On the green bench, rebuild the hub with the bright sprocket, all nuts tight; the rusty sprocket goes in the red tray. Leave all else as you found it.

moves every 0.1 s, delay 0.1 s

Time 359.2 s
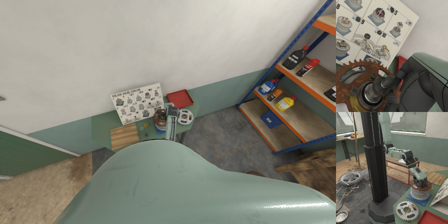C558 R502711377500600501487499599001t522540628i525568631m508552590r486548579e503662263 E486558

R499500500500477500500t501506498i501496498r500500496
R499500501500472500500t501506498i501495498m500500496
R499500501500470500500t501507498i501494497m500500496r500500497
R499500501500468500500t501507497i501493496m500500496r500500497
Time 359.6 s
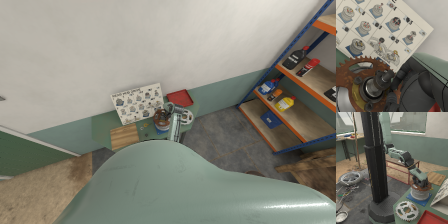C558 R502712378500600500452500588000t522541628i525569631m508553585r486548576e506660271 E486558

R498500501500466500500t501508497m500500496r500500497
R498500501500463500500i502492496m500500496r500501497
R498500500499460500500t501509496i502491496m500500496r500501497
R498500500499466501500
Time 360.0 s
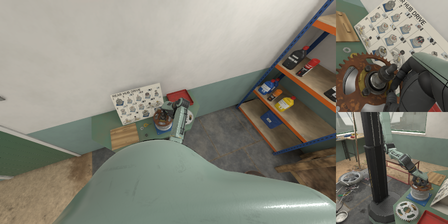C558 R501711378500600501414500550000t522542629i525569631m508553579r486549572e511654286 E486558

R499500500500483501500i501491495m500501498r500501497
R500500500500496500500
hold
R500500500m500501499r500502499
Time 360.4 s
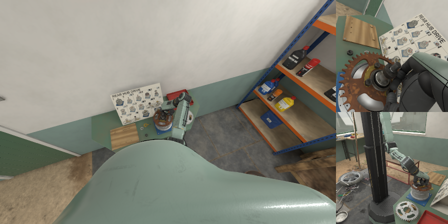C558 R501711378500600500404500528000t522541629i524569631m508554577r486550568e512652291 E486558

Rt501505498i501495498m500500499r500501500
R500499500t500501500i500499500m500499500r500499500
R500497500500508500500t500499500i500501500m500499501
R501497500500525500500m500500501
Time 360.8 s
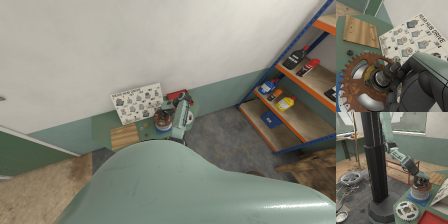C558 R501711378500600500405500530000t522541629i524568631m508553576r486551568e512653289 E486558

R502498499500536500500t500498500i500502500
R501499498501538500500t500497500i499505500m500500504r500499504
R501500499501537499500t500498500m500500507r500499506
R501501500500535499500m500500507r500499507
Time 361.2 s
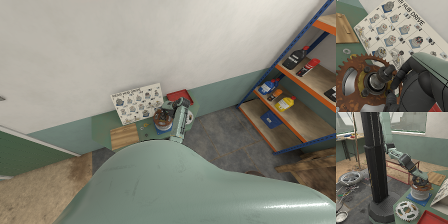C558 R502710378500600500432500573005t522539629i524572631m508553579r486549570e507659274 E486558

R501502500500532500500t500501500m500500507r500499507
R501502499501530500500m499499505
R501502499501530499500m499499504r500500503
R500502499501526499500
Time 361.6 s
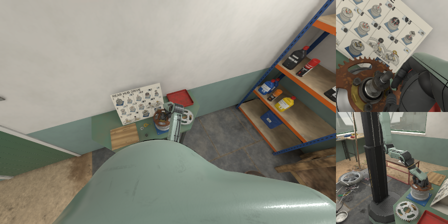C558 R502711377500600500475500597005t522539629i524574631m508552588r486548578e503662264 E486558

R500501499501514500500r500500501
R500500500r500500501
hold
hold
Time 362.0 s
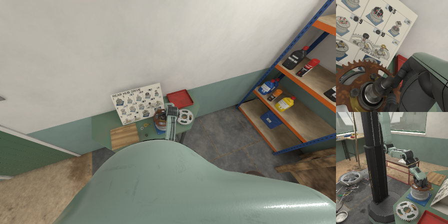C558 R503711377500600501493499600005t522539629i524574631m508552589r486548580e502662262 E486558

Rt500502500i500497500
R499500500500499499500t500505500i501494500
R499501500500498500500
R500501500500497500500t501499499i501494499
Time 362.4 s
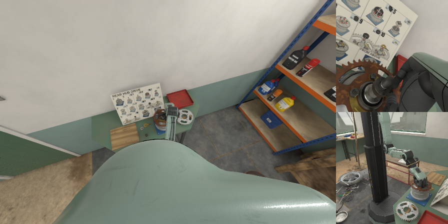C558 R502711377500600501491500600001t521541629i524570631m508552589r486548580e502662262 E486558

R500500501500493500500t501498499i500497499
R500501501500487500500t501502498i501496498r500500499
R500501501499479500500t501507497i501494496m500500497r500500497
R499500500499473500500t501510496i502492495m501500496r500500496
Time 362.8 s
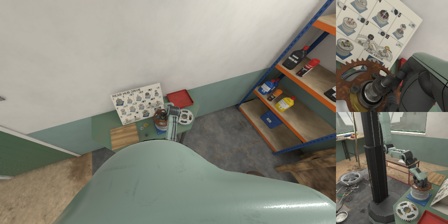C558 R502712377500600501476500597000t522540628i525568631m508552589r486548579e504662265 E486558

R499500501500470500500r500500496
R499500501500468501500m500500496r500500497
R499500501500466501500i501491495m500500496r500500497
R498500500500464500500m500500496r500501497
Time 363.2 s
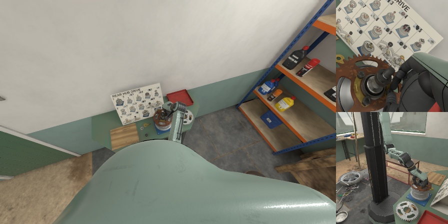C558 R502712378500600500435500576000t523541628i525568631m508552584r486548574e508658276 E486558

R498500500500461500500m500500496r500501497
R499500500499463500500m500500496r500501497
R499500500500478500500
R500500500500493500500m500501497r500501497
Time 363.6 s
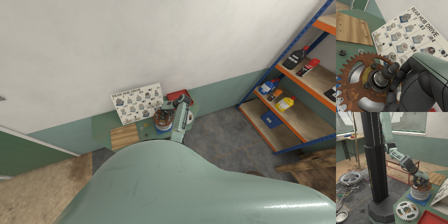C558 R501711378500600500405500531000t523541629i525568631m508552578r486549570e512652290 E486558

hold
hold
R500499500t500506498i501493497r500501499
R500497500500503500500t500502499i500498499r500500501
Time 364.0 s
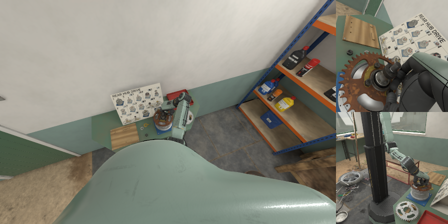C558 R501711378500600500404500529000t522541629i525568631m508553576r486550568e512652290 E486558

R501497500500518500500t500499500i500501500m500500501
R502497500500533500500
R501498498500538500500t500498500i500502500
R501499498501537499500t500498500i500503500m500499501r500499501
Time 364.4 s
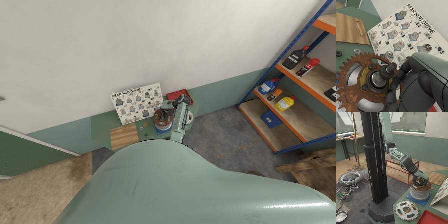C558 R502710378500600500419500559002t522540629i524569631m508553577r486550569e509657279 E486558

R501501499501536499500t500498500i499504500m500499506r500498505
R501502500501534500500t500499500m500499508r500499507
R501502500501531500500t500501500m500500507r500499507
R501502499500529500500t500501500m500501506r500500505
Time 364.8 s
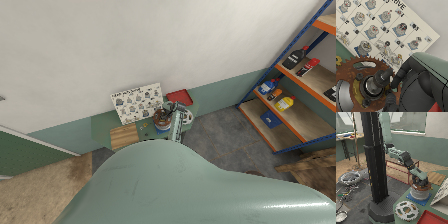C558 R502711378500600500460500592005t522539629i524573631m508552584r486549575e504661266 E486558

R500502499500528500500m500500503r500500503
R500501499501519499500m500500503r500500502
R500500500501507499500
hold
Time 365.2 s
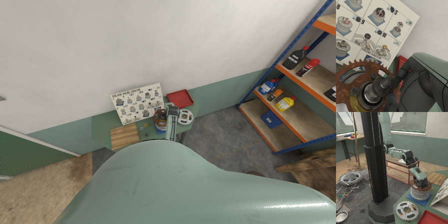C558 R503711377500600500492500600004t522539629i524574631m508552588r486548579e502662262 E486558

hold
Ri500498499
R499500500500499500500t500504500i501495499
R499500500500498500500t500505500i501495500
